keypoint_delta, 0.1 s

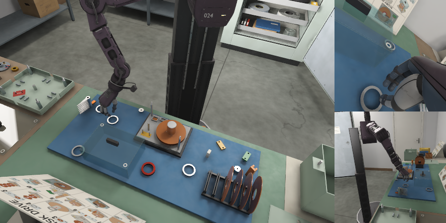R -216 726 636, 0 100 0, -70 0 -71, 12, tips 12 27 104, 19 52 105, 6 52 105, -8 33 56, -18 33 50. Base. Camera 799, 4 74 67, 100 -5 0

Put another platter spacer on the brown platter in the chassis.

R501506500496500497502500504t499499500i500500500m500500500r500500500l501500500 B500500500
